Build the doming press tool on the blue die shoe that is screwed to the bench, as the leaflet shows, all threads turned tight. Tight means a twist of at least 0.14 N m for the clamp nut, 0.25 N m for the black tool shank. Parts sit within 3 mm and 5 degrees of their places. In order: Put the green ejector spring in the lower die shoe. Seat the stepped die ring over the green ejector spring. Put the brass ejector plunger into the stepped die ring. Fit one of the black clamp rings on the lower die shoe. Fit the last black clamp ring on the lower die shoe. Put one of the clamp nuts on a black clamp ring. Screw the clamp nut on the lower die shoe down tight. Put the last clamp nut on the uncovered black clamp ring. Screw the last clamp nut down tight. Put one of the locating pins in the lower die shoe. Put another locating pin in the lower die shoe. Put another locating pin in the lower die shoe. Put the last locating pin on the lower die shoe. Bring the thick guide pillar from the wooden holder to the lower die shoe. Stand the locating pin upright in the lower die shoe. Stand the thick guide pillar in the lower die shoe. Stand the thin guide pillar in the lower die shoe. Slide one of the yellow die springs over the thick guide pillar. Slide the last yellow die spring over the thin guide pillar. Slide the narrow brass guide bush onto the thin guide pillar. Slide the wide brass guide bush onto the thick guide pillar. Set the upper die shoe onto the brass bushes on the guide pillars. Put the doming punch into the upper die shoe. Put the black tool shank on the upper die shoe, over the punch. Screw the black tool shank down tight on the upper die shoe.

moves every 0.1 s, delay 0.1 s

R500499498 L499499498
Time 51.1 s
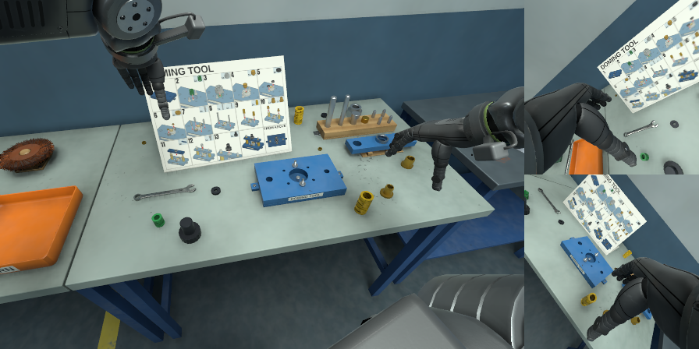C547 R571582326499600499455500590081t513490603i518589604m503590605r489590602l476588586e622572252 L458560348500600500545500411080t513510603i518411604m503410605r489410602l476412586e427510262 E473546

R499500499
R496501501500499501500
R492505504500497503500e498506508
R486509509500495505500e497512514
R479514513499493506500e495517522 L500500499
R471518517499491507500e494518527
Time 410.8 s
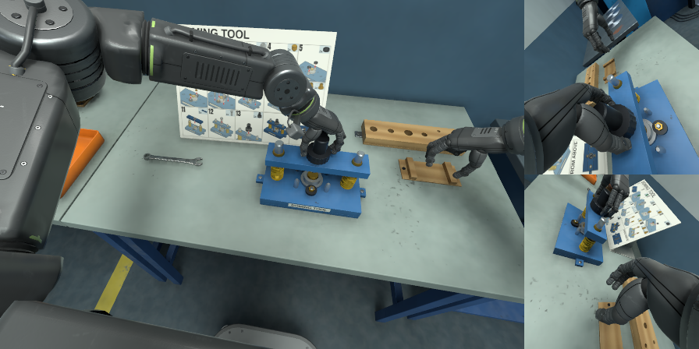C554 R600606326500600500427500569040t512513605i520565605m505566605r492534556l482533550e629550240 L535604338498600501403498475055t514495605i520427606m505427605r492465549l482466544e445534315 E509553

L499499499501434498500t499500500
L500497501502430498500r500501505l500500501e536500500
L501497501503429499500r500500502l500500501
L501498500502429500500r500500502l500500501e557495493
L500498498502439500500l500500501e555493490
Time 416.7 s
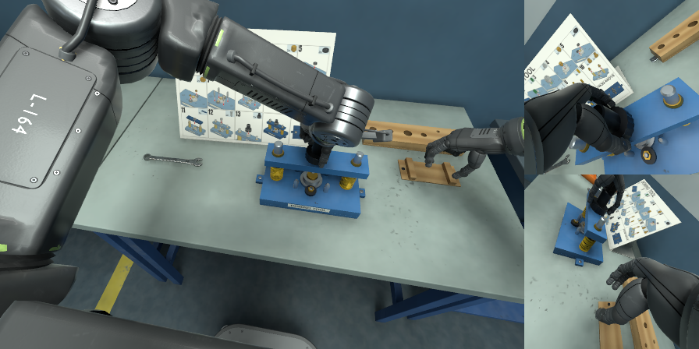C554 R600607326500600500427500569040t512513605i520565605m505566605r492534556l482533550e628550240 L535605338501600500505500400056t513495605i520426606m506426605r492466556l482467550e466529312 E509553

hold
hold
Lt500499500m499502500
L499500499t500496500i500503500m499505500
Lm500505500
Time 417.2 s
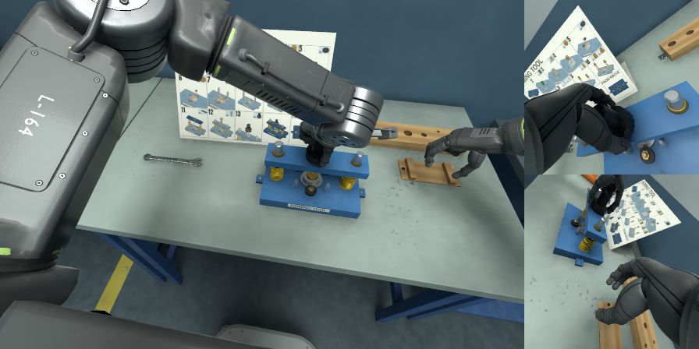C554 R600607326500600500427500569040t512513605i520565605m505566605r492534556l482533550e629550240 L534605337500600500511500401056t513495605i520426606m506427605r492466556l482467550e468528312 E509553

Lt499497500i500503500m500505500
Lt499497500i500504500m500501500
Lt500501500
Li500504500
Li500499500
Lt500495499i500501499m500503499r500500499
Lt500490499i500504499m500505499r500500498l500500498
L499499499500502500500t500488499i500506500m500507499r500500497l501500498
L499499499500520500500e487498502
L499499499500541500500t500488499i499507500m500508499r500500498l501499498
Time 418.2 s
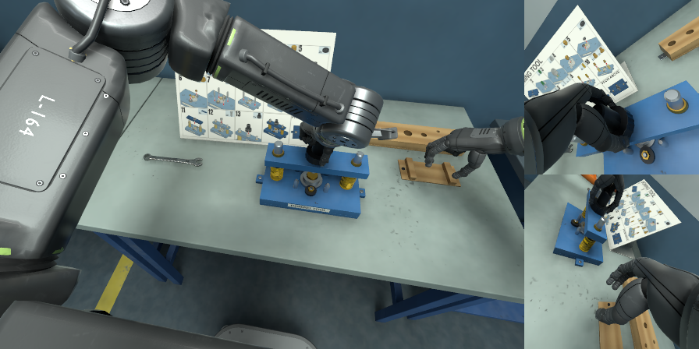C554 R600607326500600500427500569040t512513605i520565605m505566605r492534556l482533550e628550240 L534605337500600500511500401046t513491604i520432605m505431605r492466554l482467548e468528312 E509553

L499499499500559500500t500487499r500500498e450510510
L498500499500568500500r500500498l500500498
L498500499500570499500r500500498l500500498e450512506
L498500499500569499500
L498499499500565499500i500506499r500500498l500500498
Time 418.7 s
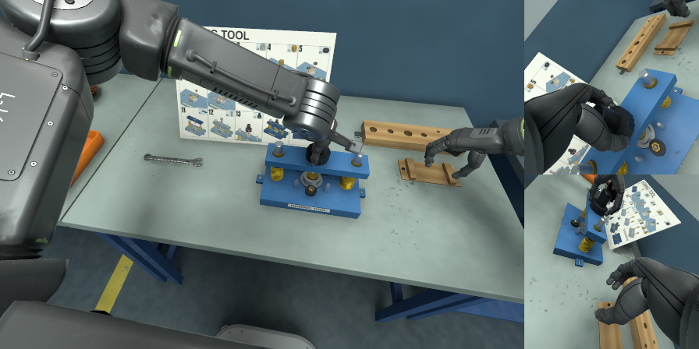C554 R600607326500600500427500569040t512513605i520565605m505566605r492534556l482533550e629550240 L535605337499600499442499418045t514491605i520433606m505432605r492466551l482467545e452531315 E509553

L498499500500561499500
L499499501500560498500
L499499501500563498500r500499498l500499499e494556509
L499499500499568498500
L499499500498571498500t497487498
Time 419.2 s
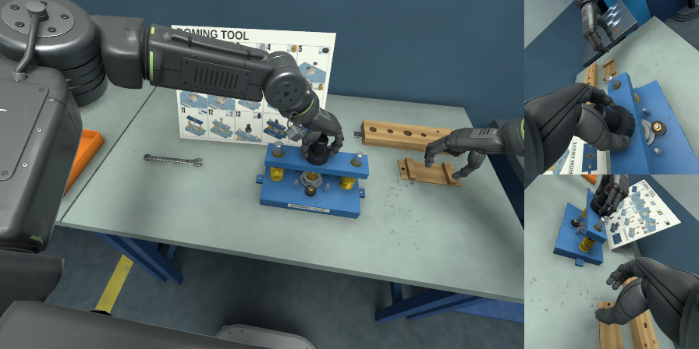C554 R600607326500600500427500569040t512513605i520565605m505566605r492534556l482533550e629550240 L534605338498600501400498491045t515491605i520433605m505432605r492466549l482466543e443542317 E509553

L499499499498567498500
L499499498498547498500e537520501
hold
hold
hold
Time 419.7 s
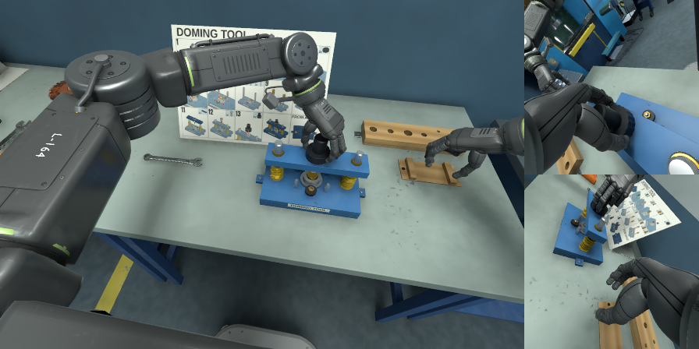C554 R600607326500600500427500569040t512513605i520565605m505566605r492534556l482533550e628550240 L534605338500600500423500563045t515490604i520432605m505432605r492465548l482466543e454555318 E509553

Lt496488499r500499499l500499500
Lt496489499i499506500
L500499499500498500500t498495500i500503500m500503500
L499499499500494500500t501500500i500499500m500499500r500501501l500501500
L499499499500479500500t501501500
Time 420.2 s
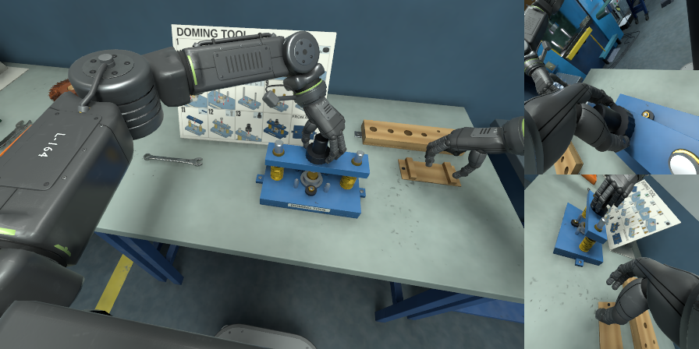C554 R600606326500600500427500569040t512513605i520565605m505566605r492534556l482533550e629550240 L535605338500600500424500565046t514491605i520433606m505432606r492465547l482465543e455555318 E509553

L499500500500459500500t500501500i500498500m500498500e469484499
L498500500500442500500t500502500i500498500m500498500
L498499498500434499500t500503500i500496500m500496500
L498498497500434498500t500503500
L499497496500439498500m500497500r500500501l501500501
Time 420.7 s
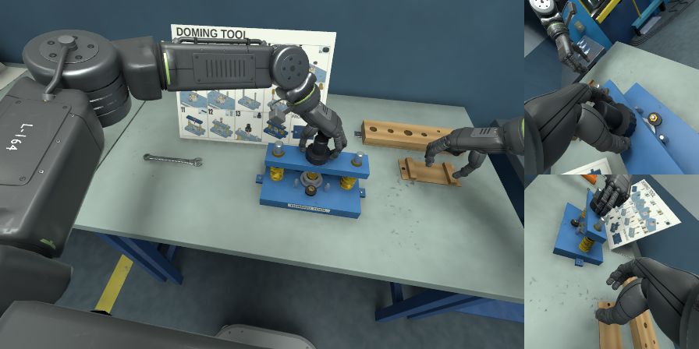C554 R600607326500600500427500569040t512513605i520565605m505566605r492534556l482533550e629550239 L534605338498600501401498516053t515494605i521428605m505429606r492466548l481466543e445547317 E509553

L499499496499443498500t499501500m500499500r500500503l501502502e514451490
L499499497500441499500t499500500i499500500l501501504e516477495
L499499498500436499500t499499500r500500505
L500498500502431498500t499499500l500500502
L501497501503429498500r500500504l500500501e543500499
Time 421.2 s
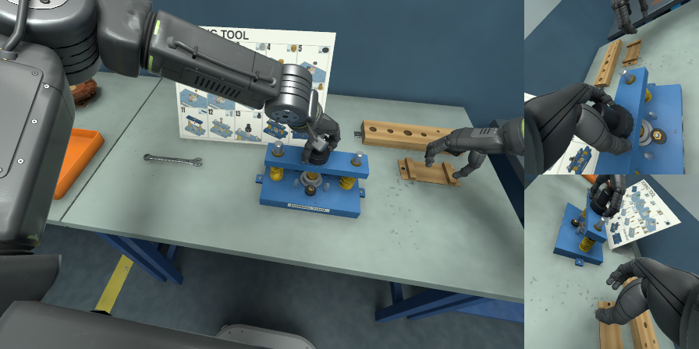C554 R600607326500600500427500569040t512513605i520565605m505566605r492534556l482533550e629550240 L534605337498600498423497437056t514496605i520427605m505426606r492466552l482467546e448530315 E509553

L501498500503428499500l500500501e554496495
L500498499502434500500l500500501e558491490
L499499498501453501500l500500501
L499499498501474501500l500500501
Lr500501500l500500502
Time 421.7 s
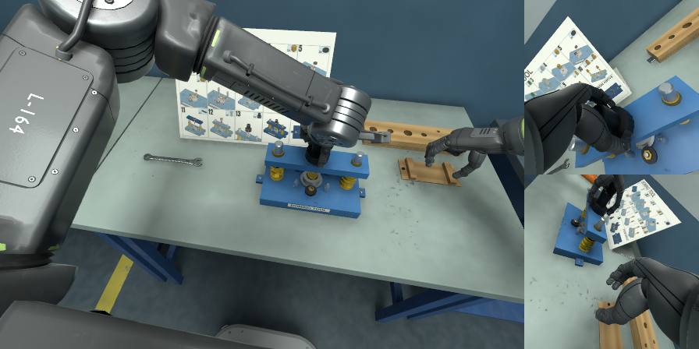C554 R600607326500600500427500569040t512513605i520565605m505566605r492534556l482533550e628550240 L535605338501600500502500400056t513495605i520427605m505426606r492466556l482467548e465528312 E509553

L498499498
hold
Lm500501500
Lt500495500i500505500m500505500
hold
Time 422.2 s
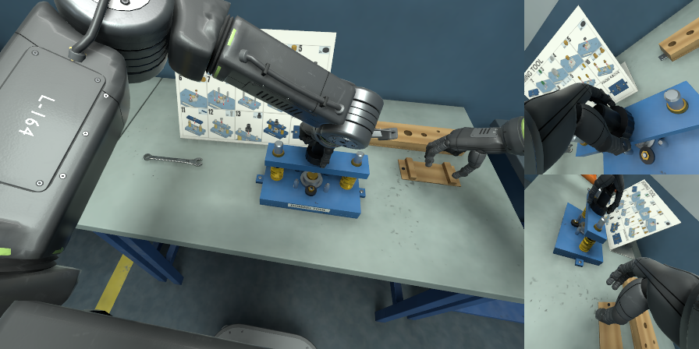C554 R600607326500600500427500569040t512513605i520565605m505566605r492534556l482533550e629550240 L535605337500600500511500401056t513495605i520427605m505427606r492467556l482467550e468528312 E509553

Li500505500m500505500
Lt500496500i500505500m500501500
Lt500498500i500501500m500501500
Lt500493500i500502500m500504499r500499499l500500499
Lt500489499i500504500m500506499r500500497l501500498
Lt500488499i499506500m500507499
L499500500500514500500t500488498i499507499m500508498l501500498
L499500499500536500500r500500498l501500498
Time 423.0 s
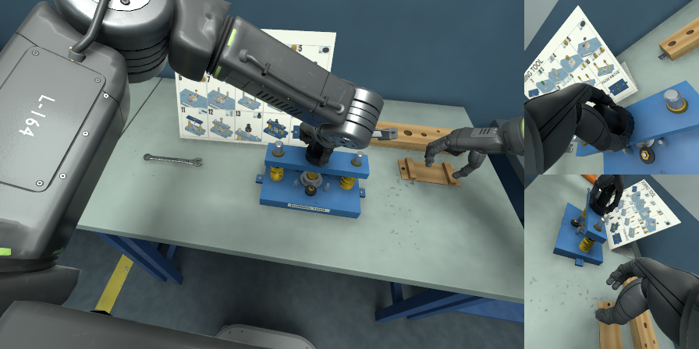C554 R600607326500600500427500569040t512513605i520565605m505566605r492534556l482533550e629550240 L535605337500600500511500401046t513490605i520432606m505431606r492467553l483467548e468528312 E509553

L499500499499557500500t500487498r500500498e451509510
L498499499500569500500r500500498l500500498
L498499499500571500500
L498500499500568499500t500487499m500506499r500500498l500500498e461507502
L498499499500564499500
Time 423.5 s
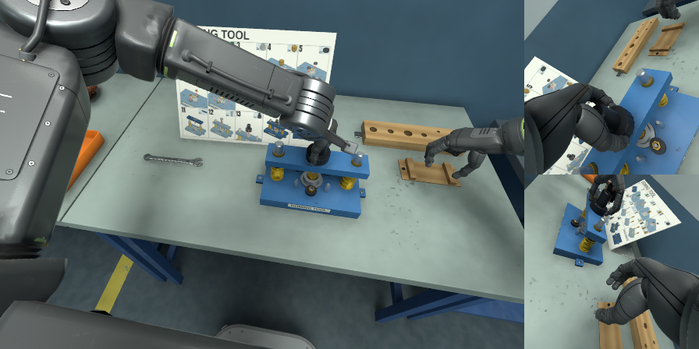C554 R600607326500600500427500569040t512513605i520565605m505566605r492534556l482533550e629550240 L535605337499600500437499422045t514490604i520432605m505432605r492467551l482467546e452531315 E509553

L499499500500561499500t499487499r500500498l500499498
L500499501500559498500e482548509
L500499501500561498500t495488499r500499498
L499499501499566498500t491488498l500499499
L498499500499558498500t488488498i500506500
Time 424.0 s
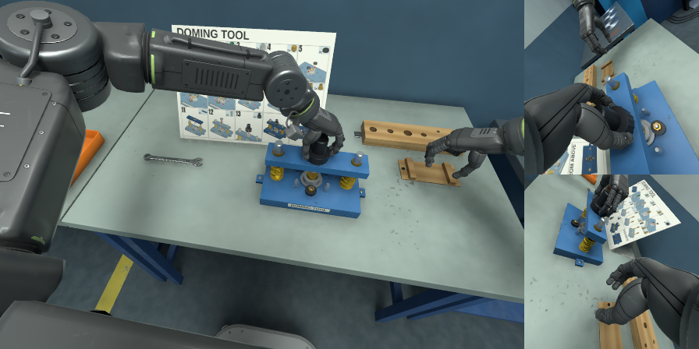C554 R600607326500600500427500569040t512513605i520565605m505566605r492534556l482533550e629550240 L535605338498600501400498495045t518490605i519432605m505432605r492466548l482466543e443541317 E509553

L499499498498539497500
Lt496488498i501509499r499499500l500499500
Lt501489499m501503500
hold
hold
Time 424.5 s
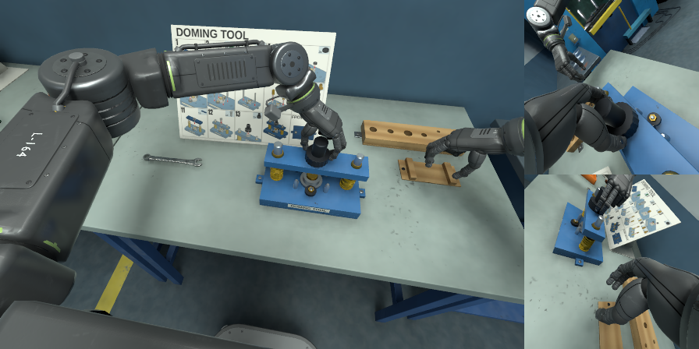C554 R600607326500600500427500569040t512513605i520565605m505566605r492534556l482533550e628550239 L534605338501600500407501536043t511489604i520431605m505435605r491465548l482465543e446554318 E509553

L499500498496494502500t501492500i500506500m500501500r500499499
L499500498492488503500t500498500i500502500r500500499
L498500499488483504500t500501500i500499500m500499500r500501500
L498500499486481503500t500501500i500498500m500499500r500500501
L498500499485480503500t501502500i500498500m500498500e501499501
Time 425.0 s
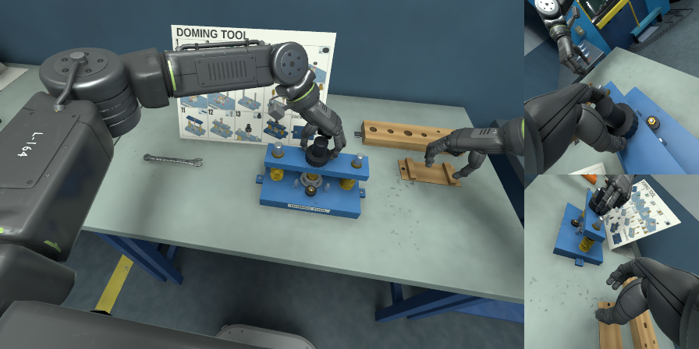C554 R600607326500600500427500569040t512513605i520565605m505566605r492534556l482533550e629550239 L534605338498600492403500525046t509490604i520430605m505434605r491466547l482465543e446554318 E509553

L498500500485480502500t501502500i500497500m500498500
L498500500486480501500t502505500i500495500m500493500r500501501l500501501
L498500500486480500500t503505500i500497500m500492500r500502503l500502502
L498500500486480499500t502503500m500495500r500501505l501502505
L498501501486480499500l500500503
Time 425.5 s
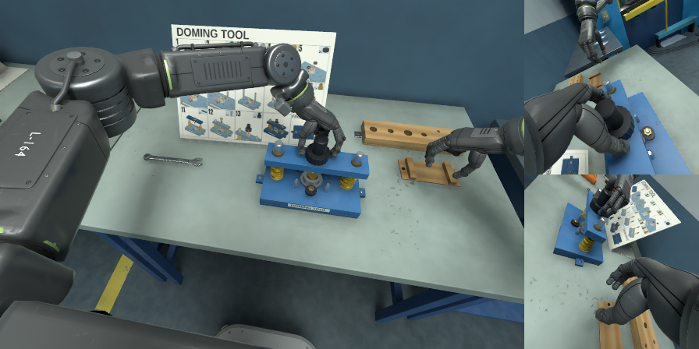C554 R600607326500600500427500569040t512513605i520565605m505566605r492534556l482533550e629550240 L534605338501596472400500497058t512496604i520425605m505425605r492467550l482466545e445554318 E509553

L497501501486480498500m500501500l500500502
L497501500486480497500r500500502l500500501e490501499
L496500500487480496500l500500501
L497500500487480495500r500500502l500500501
L496501500487480494500l500500501
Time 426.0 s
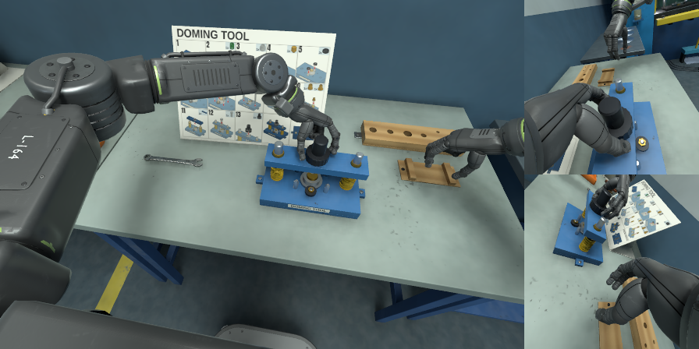C554 R600607326500600500427500569040t512513605i520565605m505566605r492534556l482533550e629550240 L534606338514589456405500470059t512497604i520425605m505425605r492466554l482466548e441555317 E509553

L496501500487480494500
L496501499488480493500l501500501
L496501499488480493500
L496501499489480492500
L496501499489481492500l500501501
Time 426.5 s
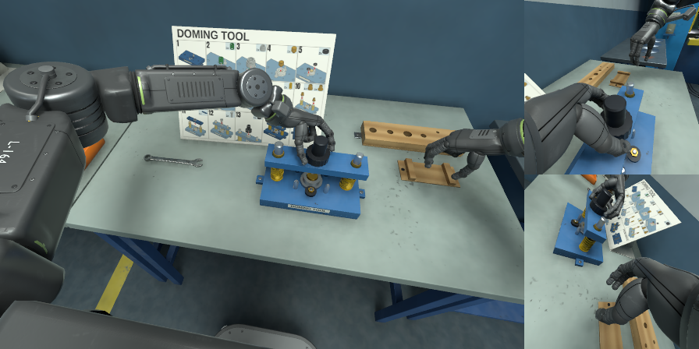C554 R600608326500600500427500569040t512513605i520565605m505566605r492534556l482533550e629550240 L534607338535578448417500445058t512497604i520425605m505425605r492466555l482466549e434557316 E509553

L497500498492486493500
hold
hold
hold
hold
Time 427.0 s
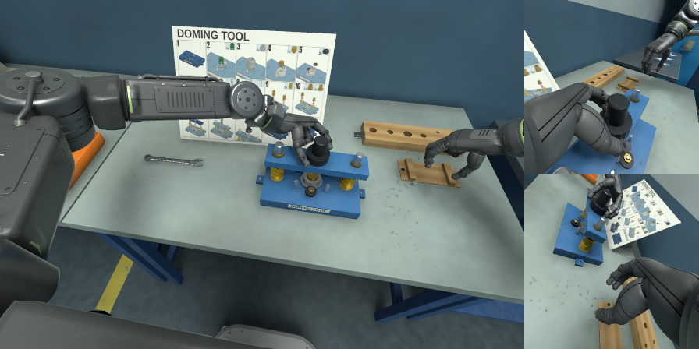C554 R600607326500600500427500569040t512513605i520565605m505566605r492534556l482533550e629550240 L534607337548571448426500433058t512497604i520425605m505425605r492466555l482467550e429559315 E509553

Lt500496500i500503500m500503500
Lt500491500i500508500m500508500
Lt500487500i500512500m500512500
Lt500493500i500508500m500503500
Lt501491500i500503500m500504499r500500499l500500499
Lt502475496i499510499m500511497r500500498l501500498
Lt504462489i498517497m500518495r500500497
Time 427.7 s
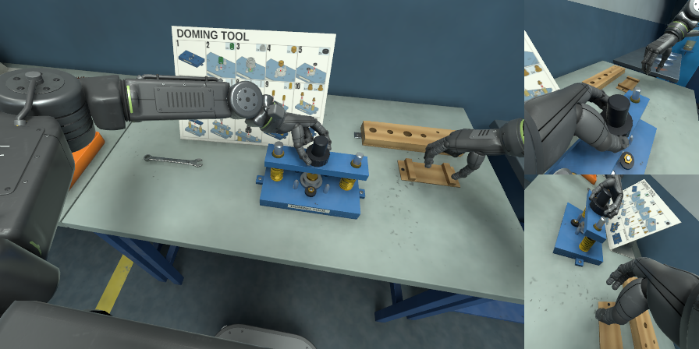C554 R600608326500600500427500569040t512513605i520565605m505566605r492534556l482533550e629550240 L534607337548571448426500433047t512490605i520431606m505430606r492466555l482467550e429559315 E509553

Li498519497m500519495l501500498
L500500500500501500500t504462487i498522496m500522494r500500498l501500498
L501500501501507500500r500500498
L502500503501514500500r500500498l500500498
L502500503500520500500
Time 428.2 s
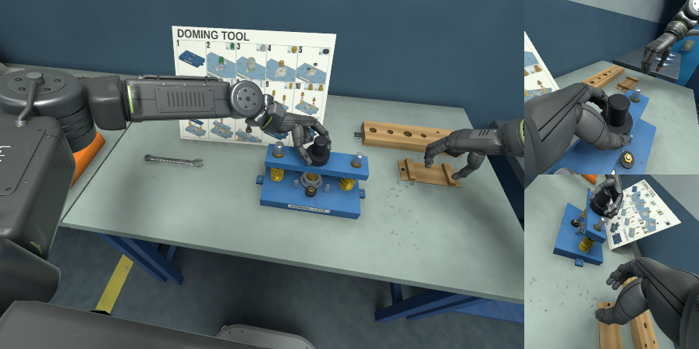C554 R600607326500600500427500569040t512513605i520565605m505566605r492534556l482533550e629550240 L534607338547571447425500434045t513489605i520432606m505431605r492467552l483467547e430559315 E509553

L502500502500523500500t502461486i499520496m499519494r500500498l500500498
L502500501500524500500
L502499500500524500500
L501499500500524500500t497460486i498518496m501517496r500499498l500499499e538505505
L501499500499523500500
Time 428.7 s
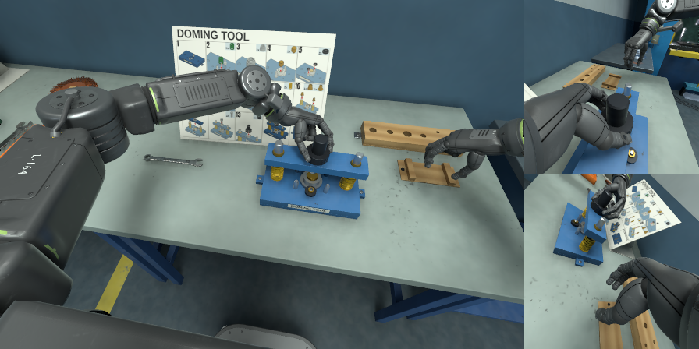C554 R600608326500600500427500569040t512513605i520565605m505566605r492534556l482533550e629550240 L534607339529571436409500458043t518489605i520433605m504433604r492467549l482467544e439567316 E509553

L500499500500517500500
Lt494461486r500499499l500499499
L499498499
hold
Lt492461486r499499499l500499500
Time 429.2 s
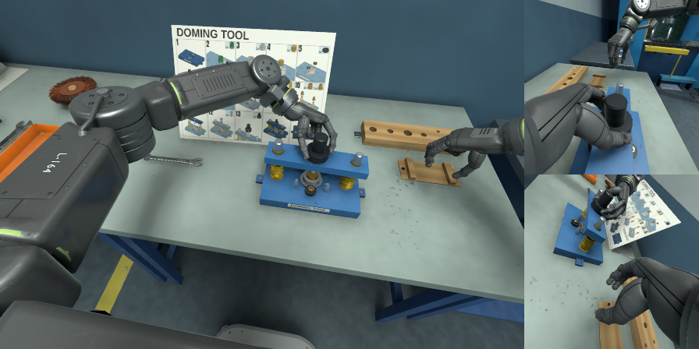C554 R600607326500600500427500569040t512513605i520565605m505566605r492534556l482533550e629550240 L534606339517571432403501477043t518489605i519434605m504433604r492465547l482466543e448567317 E509553

hold
Lt496479496i500509499m501509499
L498499500t501500500i500500501m500501500r501501500l500501500
L498499500500501500500t501501500i500499500m500499500
Lt500501500i500499500m500499500
Lt499500500i500498500m500498500
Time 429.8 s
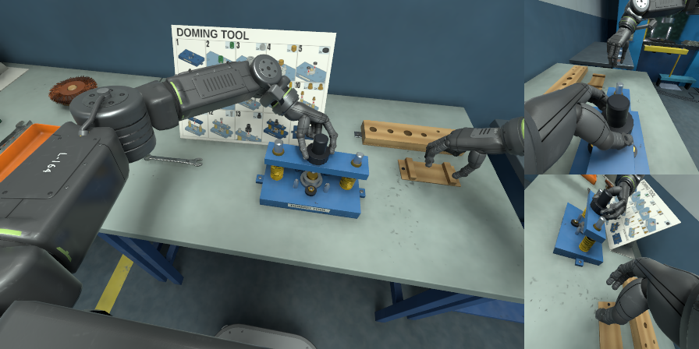C554 R600607326500600500427500569040t512513605i520565605m505566605r492534556l482533550e629550240 L534606338516571432403500478047t519492605i519432606m504432604r492465547l481466543e448567317 E509553

Lt499501500i500498500m500497500
Lt497508499i500492500m500492500r500500503l500500502
Lt495508499i500492500m501492501r499501503l501501503
Lt495504500i500496500m501495501r499501506l501501505
Lt497502500i500498500m501497501
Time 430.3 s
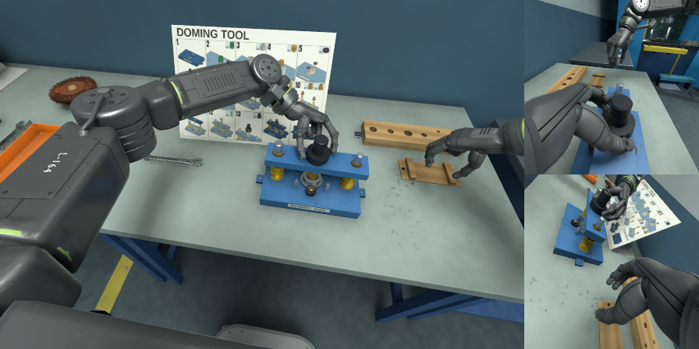C554 R600607326500600500427500569040t512513605i520565605m505566605r492534556l482533550e629550240 L534606339516571432402500478062t516499604i519424606m504424605r492466549l482466545e448567317 E509553

L499498499t498500500m501499500
L499496499r500500502l500500501
L499488499l500500501
L499478499l500500501
L499467499r500499501l500500501
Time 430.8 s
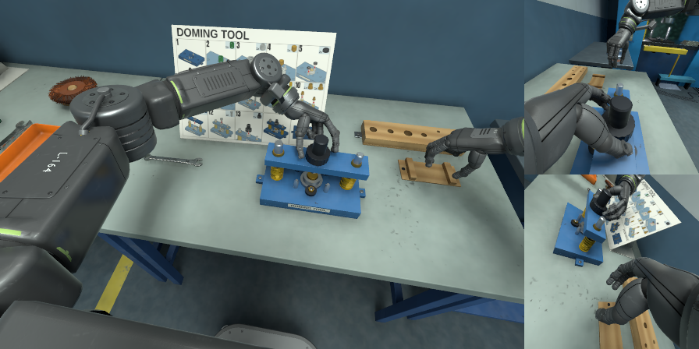C554 R600607326500600500427500569040t512513605i520565605m505566605r492534556l482533550e629550240 L534605338516571432402500478065t513500604i519423606m505422605r492467554l482467549e448566317 E509553

L497459498
L491453496e491475503
L483452493e480473500
L468459489499500500500
L455469485
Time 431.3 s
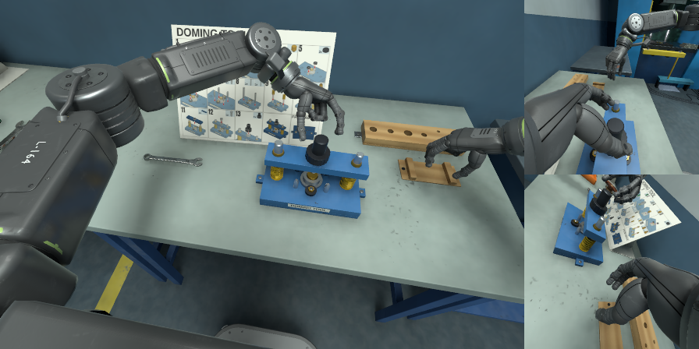C554 R600607326500600500427500569040t512513605i520565605m505566605r492534556l482533550e629550240 L532589338516571432403500478065t513500604i519423606m506422605r492466555l482467550e444558318 E509553

L452480484499500500500
L457487486
L472493491
hold
L495499498
